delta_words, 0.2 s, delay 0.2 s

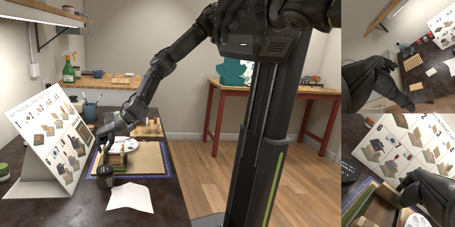R -217 407 761, -11 99 -2, -99 -11 -11, 0, tips 12 31 105, 13 48 105, 5 37 56, -8 35 49, -18 34 45. L 119 -9 408, 0 100 0, 92 0 39, 81, tips 13 10 103, 18 -89 104, 3 -90 105, -11 -90 102, -24 -88 86. Base. Camera 478, 2 31 95, 100 -7 0

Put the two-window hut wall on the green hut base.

R down 1 away 1 open 3t500498500i500503500m500500501r500500500l500500500 B500500500
